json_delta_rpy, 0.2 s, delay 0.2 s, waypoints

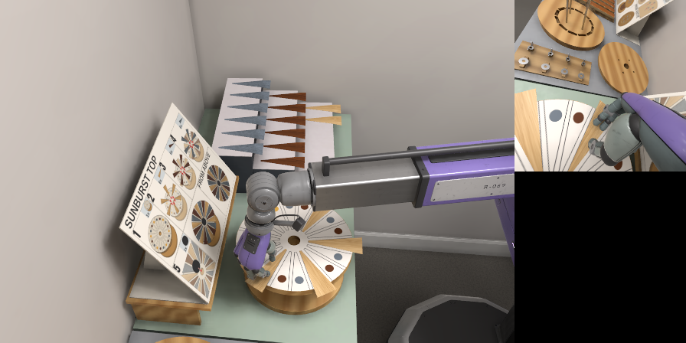R 702 162 152, -22 -37 -90, 45 79 -43, 21, tips 15 29 122, 24 65 123, 7 66 123, -8 31 78, -18 32 70. Base. Camera 602 826 1109, 12 -71 -69, -99 -13 -4

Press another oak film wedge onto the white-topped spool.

{"arm": {"position": {"x": -1.2, "y": -4.2, "z": 3.2}, "rotation": {"roll": 0.5, "pitch": 0.5, "yaw": 0.0}, "grip": 0.26, "thumb": {"thumb_x": 0.0, "thumb_y": -1.0, "thumb_z": 0.0}, "index": {"index_x": 0.6, "index_y": 2.7, "index_z": 0.8}, "middle": {"middle_x": -0.1, "middle_y": 1.2, "middle_z": 0.7}, "ring": {"ring_x": 0.0, "ring_y": -0.1, "ring_z": -0.3}, "little": {"little_x": 1.2, "little_y": -0.3, "little_z": -0.5}}, "base": {"forward": 0.1, "left": -0.6, "turn_left": 0.0}}
